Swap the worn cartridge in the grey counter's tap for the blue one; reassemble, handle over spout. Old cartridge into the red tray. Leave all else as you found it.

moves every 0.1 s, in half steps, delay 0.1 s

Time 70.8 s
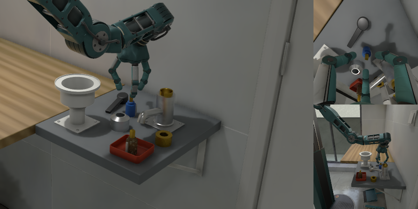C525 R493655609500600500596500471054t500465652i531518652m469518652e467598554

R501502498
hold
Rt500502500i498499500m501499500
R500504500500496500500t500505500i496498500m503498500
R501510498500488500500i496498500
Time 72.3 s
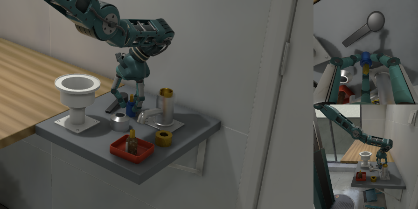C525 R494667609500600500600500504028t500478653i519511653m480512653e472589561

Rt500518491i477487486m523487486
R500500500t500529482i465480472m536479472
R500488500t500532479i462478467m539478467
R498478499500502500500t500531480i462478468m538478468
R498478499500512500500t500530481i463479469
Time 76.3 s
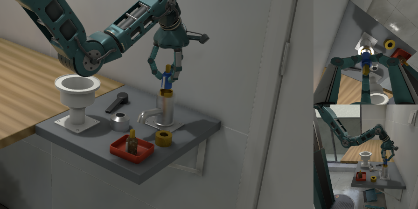C525 R520637598500600500444500417023t500481651i517510651m481511652e465605543

R500500500500500500500
hold
hold
R500506500500502500500
R502512501500504500500
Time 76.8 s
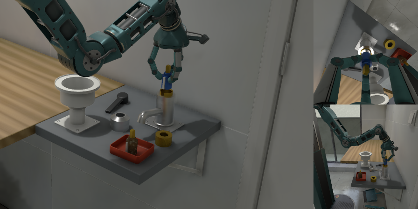C525 R520638598500600500443500418023t500481651i517510651m481511652e465605543

R500516500i463480470m539478468
R500518500
R500526500
R500530500
R500534500
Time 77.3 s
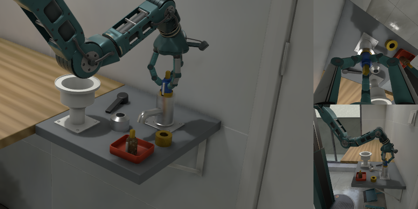C525 R520643598500600500442500418023t500481651i517510651m481511652e464606542

R500536500
R500536500
R498540499i463478469m538478470
R500542500
R500540500
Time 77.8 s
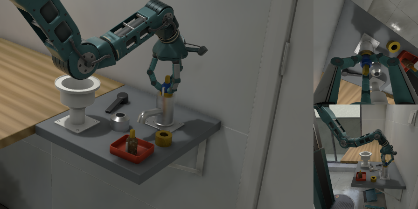C525 R520646598502600502442502419023t500481651i517510651m482511650e463607541

R500530500
R500520500
R500512500
R498508499
R498506499
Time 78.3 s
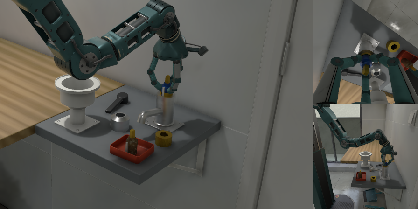C525 R520646598500600500442501418023t500481651i517510651m481511651e463607541

hold
hold
R498504499t500516492i479488488m522488488
R498502499t500501500i499500500m501500500
R500502500t500499500i501500500m499500500
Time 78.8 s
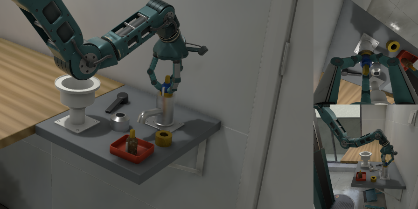C525 R520646598500600500442500418024t500481651i517510651m481511651e463607541

R500502500t500499500i501500500
Rt500498499i501500499m499500499
R498500499t500498499i501501499m499501499
R498494499t500498500m498501500
R500488500i501501500
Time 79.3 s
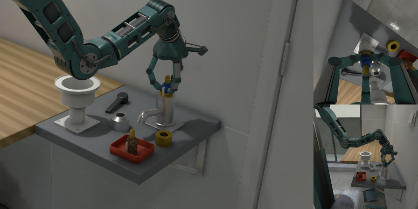C525 R520646598500600500442500418030t500477651i520512651m479512651e463607541

R500490500m500500501
Rt500499500i502501500
Rt500498500i502501501m499500500
Rt500497501i502501501m499501500
Rt500500501i500500501m501499500
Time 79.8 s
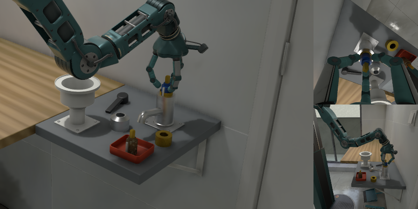C525 R520644598500600500442500418034t500475651i522513651m478513652e463607541

R500502500t500503501i497499501m503498501
hold
R500502500t500505500i496498500m504498500
Rt500505500i496497500m505497500
Rt500500499i496497500m501500500
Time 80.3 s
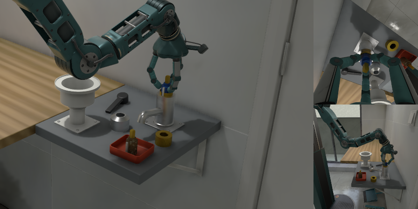C525 R520645598500600500442500418028t500478653i520511653m480511653e463607541

Rt500507497i491495496m509495496
Rt500520490i476486485m525485484
Rt500531482i464479471m537478470
Rt500533479i462478467m539477466
Rm539477467
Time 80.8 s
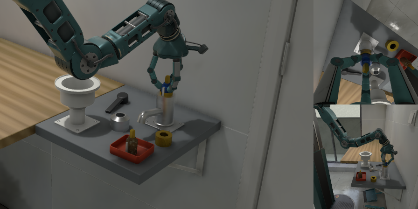C525 R520645598500600500442500418023t500480652i517510652m482511652e463607541

Rt500531480i463479468
hold
Ri463479469
hold
hold
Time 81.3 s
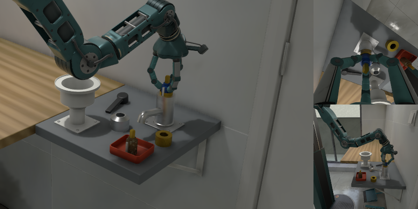C525 R520645598500600500442500418023t500480651i517510651m482511652e463607541

hold
hold
R500496500
hold
hold
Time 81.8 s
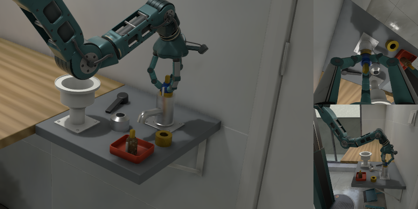C525 R520645598500600500442500418023t500480651i517510651m482511652e463607541

hold
R500504500
R500512500
R498518499
R498524499
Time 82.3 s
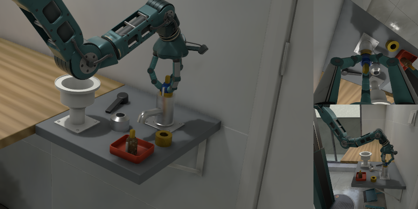C525 R520645598500600500442501418023t500481651i517510651m482511652e463607541

R498530499
R498534499
hold
hold
R498524499
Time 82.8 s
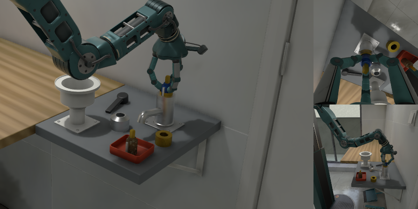C525 R520645598501600501442502418023t500481651i517510651m482510651e463607541

R498514499
R500508500
R498502499
R498502499
hold
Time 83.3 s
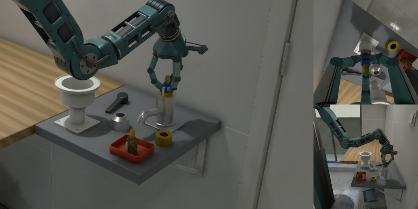C525 R520645598500600500442500418023t500480651i517510651m482510651e463607541

hold
R500500500t500517492i479488488m522487488
R500498500t500501500i499500500m501500500
Rt500499500i501500500m499500500
Rt500499499
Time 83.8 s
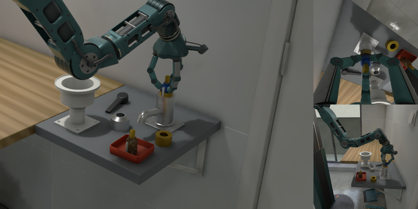C525 R520645598500600500442500418026t500479652i518511652m480511652e463607541

Rt500499499i501500499m499500499
R500498500t500498499i501501499m499501499
R500488500500496500500t500491501i509505500m492504500
R500476500500492500500t500484501i514508500m487507500
R500464500500486500500t500484501i515508501m486508501
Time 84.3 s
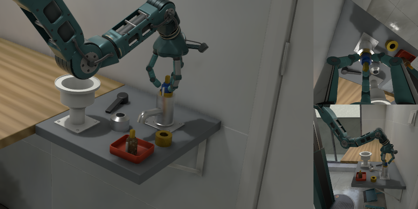C525 R520643598500600500444500417039t500472652i524514652m475514652e463607541

R500454500500482500500
R500446497500482500500
R500446493500482500500
R498458472499482502500
R499472447499482502500
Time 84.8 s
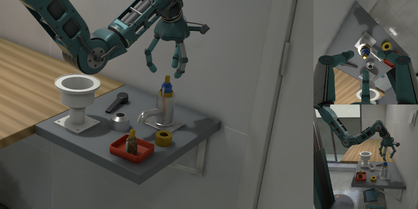C525 R520630597500600500458500409066t500458652i536521652m464521653e467604543

R500500426500482500500
R500526416500482500500
R498552422499482502500
R498570434499480502500
R498586452500480500500
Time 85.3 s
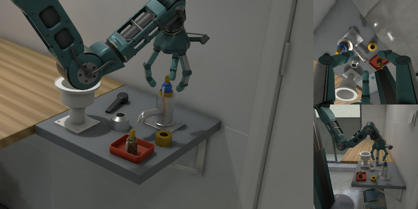C525 R519636577500600500474500403066t500458652i536521652m464521653e465609532

R500592466500482500500
R499590477500484500500
R499584487500484500500
R499564494500488500500
R501540498500492500500
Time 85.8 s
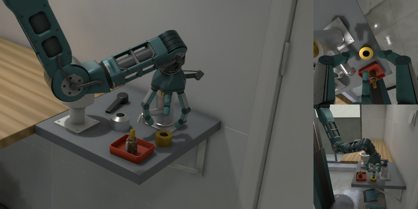C525 R519659569500600500491500400066t500458652i536521652m464521653e459613525

R500518500
hold
hold
R498508499500502500500t500502500i498499500m503499500
R498516499500506500500t500504500i496498500m504497500
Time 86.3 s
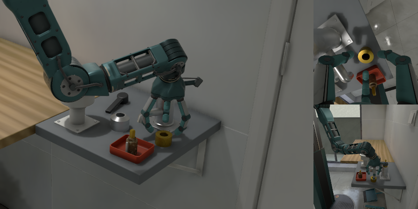C525 R519663569500600500493500400066t500458652i536521652m464521653e459613524

R500528500t500504500
R500538500500504500500t500504500i496498500m505497500
R500534500t500504500i496498500m505497500
R500522500t500504500i496498500
R500510500t500504500i496498500m505497500
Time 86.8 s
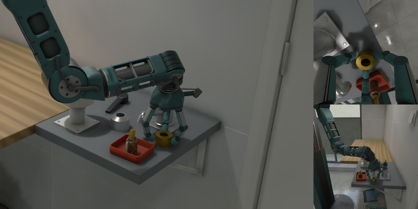C525 R519671569500600500489500401052t500465652i530518652m471517653e458614524

Rt500504500i496498500m505497500
Rt500504500i496498500m505497500
Rt500504500i496498500m505497500
Rt500506498i492496497m508495496
Rt500519492i476486488m525486486
